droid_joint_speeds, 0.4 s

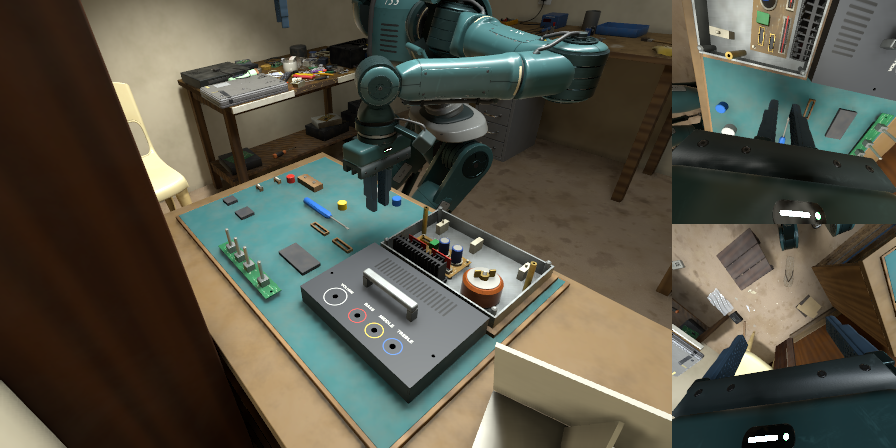R joints 139 52 -109 114 -55 97 -121, 357 -215 307, 0 0 -100, 0 100 0, 110. L joints 104 101 -103 112 -92 93 125, 310 500 102, 0 0 -100, 91 41 0, 17. Torso joints 358. Base. Camera 501 1058 477, -16 -80 -58, -97 24 -6

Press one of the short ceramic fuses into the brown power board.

[0.00, 0.00, 0.00, 0.00, 0.00, 0.00, 0.00, 0.00, -0.16, -0.74, 0.00, 0.00, 0.09, -0.21, 0.72, 0.84, 0.000, 0.000, 0.000, 0.000]
